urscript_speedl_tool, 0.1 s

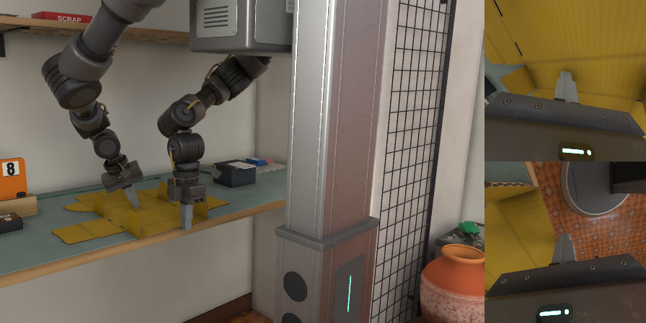R -140 403 1069, 0 100 1, 68 1 -74, 0. L -316 398 1237, 30 91 27, -90 36 -24, 0. Base. Camera 415, 0 21 98, 100 -2 0

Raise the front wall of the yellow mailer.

speedl(in_tool([0.000, 0.000, 0.000, 0.00, 0.00, 0.00]), a=5) # right
rq_move(255) # right
speedl(in_tool([-0.001, -0.004, 0.003, 0.00, 0.00, 0.00]), a=5) # left
rq_move(255) # left
set_base([0.000, 0.000, 0.00])
